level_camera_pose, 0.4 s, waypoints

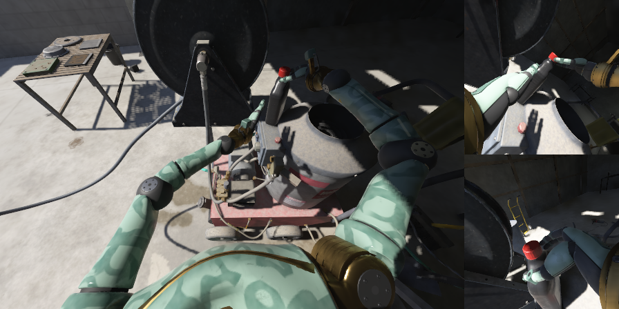R 194 283 536, -66 50 56, 65 0 76, 61, tips 13 2 104, 18 76 105, 3 76 105. L 143 353 394, 99 6 12, 12 -8 -99, 25, tips 47 -87 62, 22 -121 81, 3 -129 86. Head -14 54. Camera 1341, 0 82 58, 100 0 0
R548571384434550556565500576061t500500500i500500500m500500500 L536588349599506512512492401025t500500500i500500500m500500500 E500500

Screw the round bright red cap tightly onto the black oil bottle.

R550570383444550566577501564060i500498500 Lt501500500i500499499
